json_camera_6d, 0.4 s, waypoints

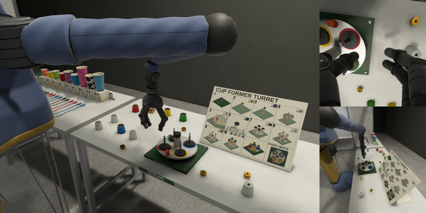R -33 98 1191, 1 92 40, -85 -20 49, 55, tips 0 -43 177, 15 35 178, -15 34 178. Base. Camera 710, -2 -91 -40
{"arm": {"position": [-0.033, 0.098, 1.191], "rotation": [-0.532, 0.345, -0.773, -0.847, -0.203, 0.492], "gripper": 0.055, "thumb": [0.000, -0.043, 0.177], "index": [0.015, 0.035, 0.178], "middle": [-0.015, 0.034, 0.178]}, "base": [0.000, 0.000, 0.000]}

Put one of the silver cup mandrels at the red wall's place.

{"arm": {"position": [-0.077, 0.094, 1.233], "rotation": [-0.525, 0.347, -0.778, -0.851, -0.201, 0.485], "gripper": 0.047, "thumb": [0.000, -0.036, 0.177], "index": [0.015, 0.032, 0.178], "middle": [-0.015, 0.032, 0.178]}, "base": [0.000, 0.000, 0.000]}
